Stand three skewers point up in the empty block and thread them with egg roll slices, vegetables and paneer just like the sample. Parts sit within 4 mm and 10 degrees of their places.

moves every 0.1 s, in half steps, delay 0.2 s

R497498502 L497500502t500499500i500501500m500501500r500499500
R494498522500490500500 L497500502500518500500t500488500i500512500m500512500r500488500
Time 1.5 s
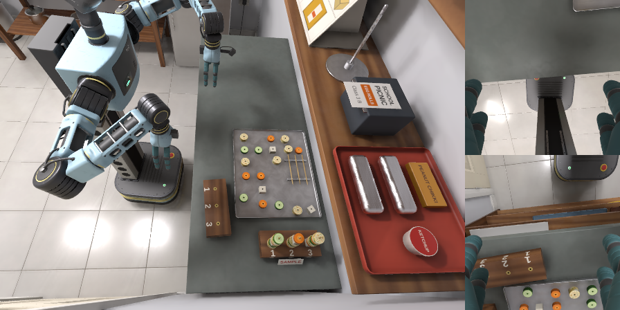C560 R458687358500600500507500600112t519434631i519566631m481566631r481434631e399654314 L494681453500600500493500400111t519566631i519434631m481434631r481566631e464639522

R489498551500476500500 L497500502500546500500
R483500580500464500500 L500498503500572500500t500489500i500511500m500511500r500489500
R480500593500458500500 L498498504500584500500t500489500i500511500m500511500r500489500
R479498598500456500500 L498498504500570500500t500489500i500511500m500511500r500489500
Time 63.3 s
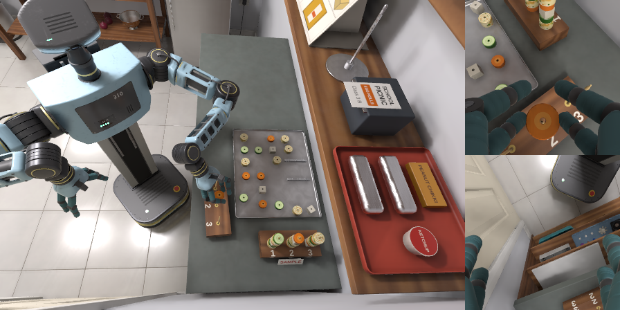C560 R401686316500600500541500591112t519434631i519566631m481566631r481434631e327639298 L509705323555577467448500414021t519519630i519482630m481477631r481524631e508671411

L490602513
L490608513
L492608509
L495604506
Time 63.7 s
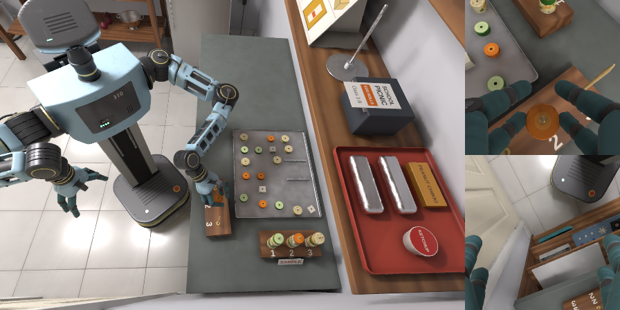C560 R401686315500600500541500591112t519434631i519566631m481566631r481434631e327639298 L508720324555577467448500414021t519519630i519482630m481477631r481524631e508677413

L498580504
L500550503
L500522503
hold
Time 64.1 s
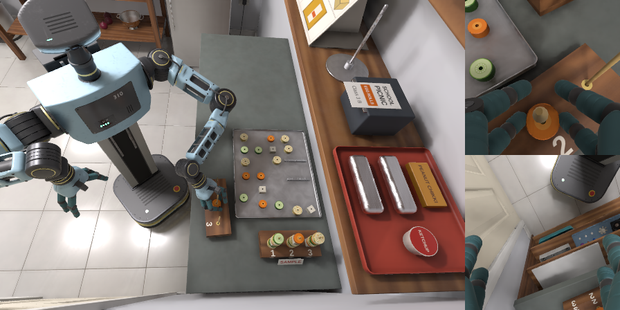C560 R401686315500600500541500591112t519434631i519566631m481566631r481434631e327639298 L507736325555577467448500414021t519519630i519482630m481477631r481524631e506684414

hold
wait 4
L501498504
hold
hold
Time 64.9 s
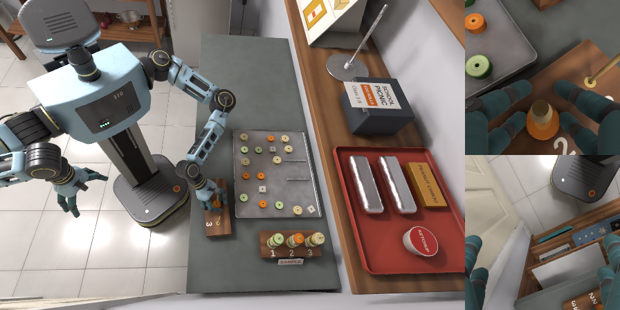C560 R401686315500600500541500591112t519434631i519566631m481566631r481434631e327639298 L507738325555577467448500414021t519519630i519482630m481477631r481524631e506685414

hold
hold
hold
Lm500506499
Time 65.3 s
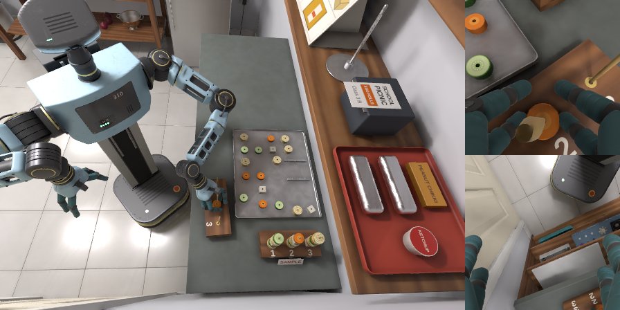C560 R401686315500600500541500591112t519434631i519566631m481566631r481434631e327639298 L507738325555577467448500414021t519519630i519482630m481477631r481524631e506685414

hold
hold
hold
hold
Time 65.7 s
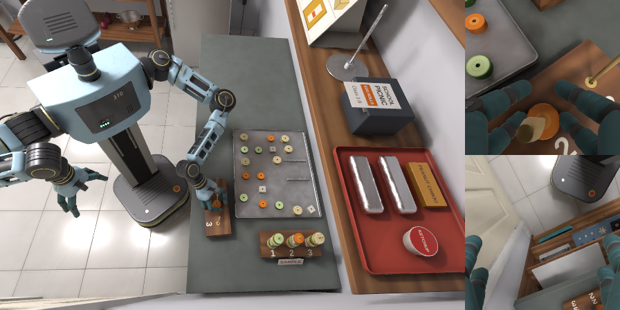C560 R401686315500600500541500591112t519434631i519566631m481566631r481434631e327639298 L507738325555577467448500414021t519519630i519482630m481477631r481524631e506685414

hold
Lt500504501i500496501m500501499r500498499
Lt500513502i500486502m500492500r500508500
Lt500520501i500480501m500485500r500515500
Lt500517500i500482500m500484500r500515500
